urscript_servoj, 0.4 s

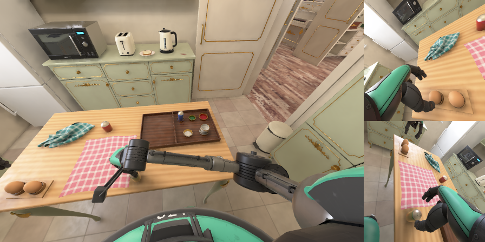R joints 37 9 -73 112 20 -79 32, 291 167 99, -1 0 -100, 62 79 0, 60, tips 15 9 125, 24 84 125, 6 84 125, -10 40 66, -21 39 60. L joints 43 112 -79 101 87 -18 21, 325 613 111, 0 -1 -100, -93 -36 0, 69, tips 15 -5 125, 24 -88 126, 6 -89 126, -10 -40 66, -21 -39 60. Torso joints 367. Base. Head -8 46. Camera 90 -11 565, 67 -10 -74, -14 -99 0
servoj([0.6535, 0.1521, -1.2761, 1.9628, 0.3552, -1.3842, 0.5567]) # right
rq_move(96) # right
set_thumb([0.015, 0.009, 0.125]) # right
set_index([0.024, 0.084, 0.125]) # right
set_middle([0.006, 0.084, 0.125]) # right
set_ring([-0.010, 0.040, 0.066]) # right
set_little([-0.021, 0.039, 0.060]) # right
servoj([0.7510, 1.9491, -1.3716, 1.7612, 1.5209, -0.3101, 0.3719]) # left
rq_move(73) # left
set_thumb([0.015, -0.005, 0.125]) # left
set_index([0.024, -0.088, 0.126]) # left
set_middle([0.006, -0.089, 0.126]) # left
set_ring([-0.010, -0.040, 0.066]) # left
set_little([-0.021, -0.039, 0.060]) # left
set_torso([0.367])
set_base([0.000, 0.000, 0.0000])
set_head([-0.1397, 0.8041])

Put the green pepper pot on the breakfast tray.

servoj([0.6532, 0.1526, -1.2765, 1.9642, 0.3545, -1.3850, 0.5573]) # right
rq_move(95) # right
set_middle([0.006, 0.085, 0.125]) # right
set_ring([-0.010, 0.041, 0.065]) # right
servoj([0.7357, 1.9043, -1.4153, 1.6969, 1.5456, -0.2533, 0.3363]) # left
set_index([0.024, -0.089, 0.126]) # left
